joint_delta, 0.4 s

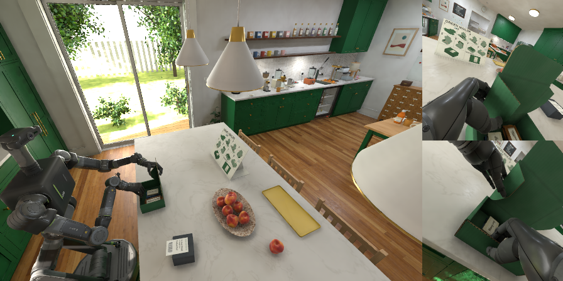R joints 35 7 -55 110 -5 -99 54, 443 17 51, 15 0 -99, 99 0 15, 0, tips 14 39 124, 21 52 124, 4 52 125, -13 52 122, -28 54 109. L joints 36 28 -29 92 64 -42 45, 579 72 143, 10 -88 -46, -99 -7 -10, 41, tips 13 -17 124, 21 -73 125, 4 -72 126, -12 -74 122, -27 -77 109. Torso joints 381. Base. Camera 613 -997 1042, 30 80 -53, 93 -36 -1

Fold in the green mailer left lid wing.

R492502495491497509507500t503518493i499494497m501494497r501497499l501498500 L521480491486484493511493t502501501i500508500m500509499r500510500l500506500 B500500500
